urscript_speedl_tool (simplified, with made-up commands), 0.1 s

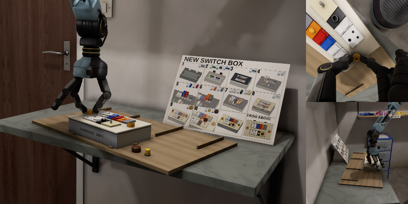R -207 282 1242, -2 100 0, -100 -2 -5, 17, tips 0 -22 175, 30 113 167, 0 18 178, -30 114 166. Camera 374, 1 20 98, 100 -4 0

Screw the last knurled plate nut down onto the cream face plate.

speedl(in_tool([0.000, 0.000, 0.000, 0.01, -0.02, 1.94]), a=5)
rq_move(251)
set_thumb([0.000, 0.000, 0.000])
set_index([0.000, -0.024, 0.013])
set_middle([0.000, 0.000, 0.000])
set_ring([0.000, -0.024, 0.013])
